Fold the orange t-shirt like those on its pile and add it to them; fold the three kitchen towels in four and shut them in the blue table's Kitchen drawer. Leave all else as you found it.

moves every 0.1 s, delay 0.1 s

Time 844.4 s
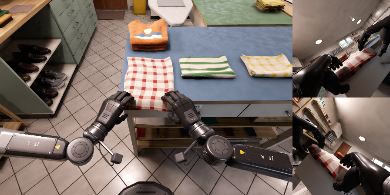C552 R520615327464564568470423557061t515509624i521585625m504585625r487586621l472588610e620593257 L481615327536564568470576443061t515491624i521415626m504415625r487415622l472412610e382575278 E500546

R500504503 L500504503
R500504501 L500504501
R500504500 L500504501
R500503502 L500502502
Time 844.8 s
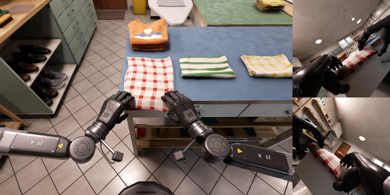C552 R520617329464564568470423557061t515509624i521585625m504585625r487586621l472588610e619594257 L481617328536564568470577443061t515491624i521415626m504415625r487415622l472412610e382576278 E500546

R500501504 L500500504
R500499506 L500500505
R500499506 L500500506
R500498504e500496505 L500498504
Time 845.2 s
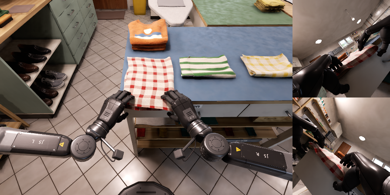C552 R520617331464564568470423557061t515509624i521585625m504585625r487586621l472588610e619594258 L481617330536564568470577443062t515491624i521415626m504414625r487415622l472412610e383576279 E500546

R500496501 L500496502i500500499
R500495500 L500495500
R500495500 L500495500
hold
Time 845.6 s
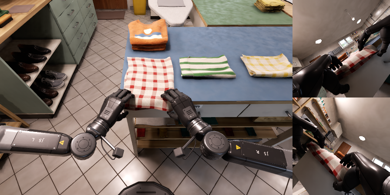C552 R520616331464564567470423557061t515509624i521585625m504585625r487586621l472588610e619593259 L481616331536564568470576443061t515491624i521415625m504415625r487415622l472412610e383576279 E500546

Li500500501
hold
hold
hold
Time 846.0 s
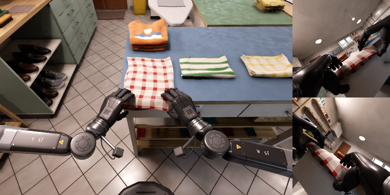C552 R520615331464564568470423557061t515509624i521585625m504585625r487586621l472588610e619592259 L481615331536564568470576443061t515491624i521415626m504415625r487415622l472412610e382575279 E500546

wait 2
R500501499
R500503498 L500498500
R500504498
R500504499
R500503501 L500499500
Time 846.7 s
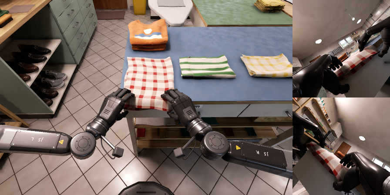C552 R520617331464564568470423557061t515509624i521585625m504585625r487586621l472588610e619593259 L481615331536564568470576443061t515491624i521415626m504415625r487415622l472412610e382575279 E500546

R500501502 L500499501
R500500504
R500500505 L500499501
R500500505
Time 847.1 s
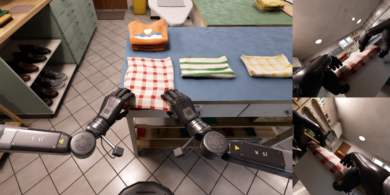C552 R520617332464564568470423556062t515509624i521586625m504586625r487586621l472588610e618593259 L481615331536564568470576443061t515491624i521415626m504415625r487415622l472412610e382575279 E500546

R500500504 L500498501
R500498503 L500498501
R500497502 L500498501
R500496501i500499500 L500499502
